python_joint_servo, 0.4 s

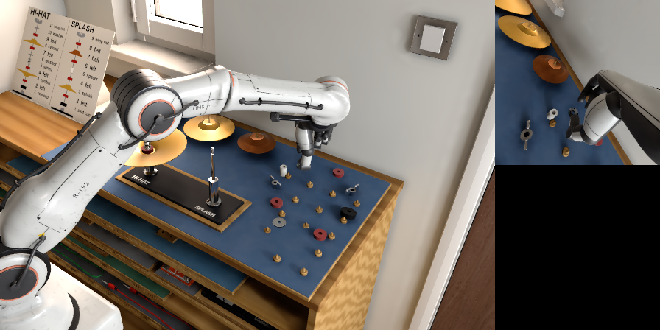R joints 25 44 64 21 67 -96, 776 -193 37, 2 2 -100, 83 56 3, 22, tips 24 36 155, 24 97 156, 9 62 105, -14 57 94, -30 55 84. Torso joints 365. Base. Camera -180 -644 752, 68 45 -58, 56 -83 2
arm.servo_j([0.444, 0.764, 1.118, 0.375, 1.178, -1.667])
arm.gripper.move(0.022)
arm.move_thumb(0.024, 0.036, 0.155)
arm.move_index(0.024, 0.097, 0.156)
arm.move_middle(0.009, 0.062, 0.105)
arm.move_ring(-0.014, 0.057, 0.094)
arm.move_little(-0.030, 0.055, 0.084)
torso.move(0.365)
base.move(0.000, 0.000, 0.000)

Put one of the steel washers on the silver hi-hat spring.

arm.servo_j([0.449, 0.778, 1.109, 0.384, 1.164, -1.677])
arm.move_thumb(0.024, 0.036, 0.156)
arm.move_ring(-0.014, 0.057, 0.093)
arm.move_little(-0.030, 0.056, 0.084)
